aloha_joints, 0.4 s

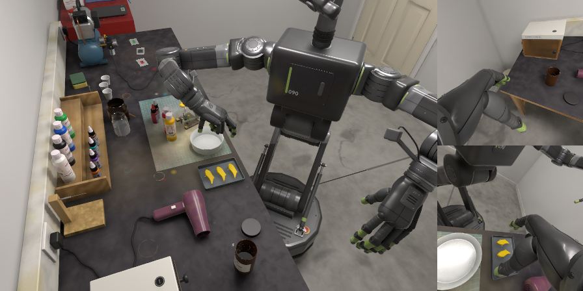R joints 66 69 -51 117 122 -87 -59, 322 -234 156, -2 4 -100, -29 96 4, 96, tips 15 -10 123, 24 103 125, 7 104 125, -10 40 66, -21 39 60. L joints 99 60 -75 97 87 -68 45, 541 243 262, -1 -36 -93, -100 3 0, 96, tips 15 12 123, 21 -106 124, 4 -106 125, -13 -107 122, -28 -104 102. Torso joints 283. Camera 998 96 856, -63 -30 -72, -44 90 1
[1.728, 1.039, -1.313, 1.700, 1.526, -1.195, 0.789, 1.00, 0.015, 0.012, 0.123, 0.021, -0.106, 0.124, 0.004, -0.106, 0.125, -0.013, -0.107, 0.122, -0.028, -0.104, 0.102, 1.144, 1.206, -0.885, 2.037, 2.133, -1.516, -1.025, 1.00, 0.015, -0.010, 0.123, 0.024, 0.103, 0.125, 0.007, 0.104, 0.125, -0.010, 0.040, 0.066, -0.021, 0.039, 0.060, 0.283]

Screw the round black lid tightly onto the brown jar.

[1.542, 1.013, -1.245, 1.532, 1.723, -0.953, 0.656, 1.00, 0.015, 0.012, 0.123, 0.021, -0.106, 0.124, 0.004, -0.106, 0.125, -0.013, -0.107, 0.122, -0.028, -0.104, 0.102, 1.248, 0.896, -0.947, 1.865, 1.969, -1.518, -0.859, 0.99, 0.015, -0.008, 0.124, 0.024, 0.102, 0.125, 0.007, 0.102, 0.125, -0.010, 0.040, 0.066, -0.021, 0.039, 0.059, 0.283]
